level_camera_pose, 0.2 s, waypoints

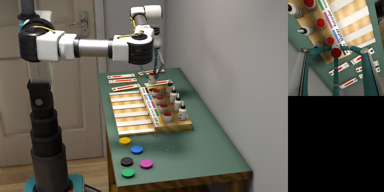R 35 716 1728, -1 100 -1, -69 0 73, 33, tips 0 -23 198, 20 12 199, -19 11 199. Base. Camera 842, 0 43 90, 100 1 0
R509679682499600499431500573033t500500500i500500500m500500500 B500500500

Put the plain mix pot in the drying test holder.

R509687692500600500431500573019t500513496i483490494m517490494
